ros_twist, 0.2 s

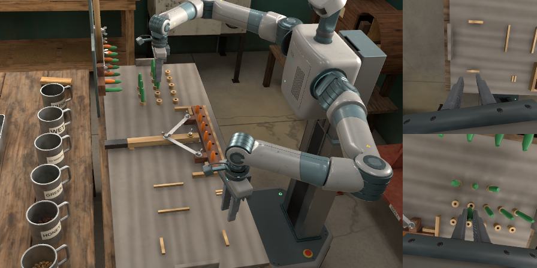R 616 -329 123, 0 0 -100, 0 -100 0, 15. L 517 513 180, 0 -1 -100, 19 -98 1, 34. Base. Camera 861 1321 1204, -21 -74 -64, -97 21 8

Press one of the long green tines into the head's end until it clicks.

right_twist: {linear: {x: -0.060, y: 0.170, z: 0.069}, angular: {x: 0.01, y: -0.01, z: 0.00}}
right_gripper: {position: 0.000}
left_twist: {linear: {x: 0.000, y: 0.000, z: 0.000}, angular: {x: 0.00, y: 0.00, z: 0.00}}
left_gripper: {position: 0.034}
cmd_vel: {linear: {x: 0.000, y: 0.000}, angular: {z: 0.00}}
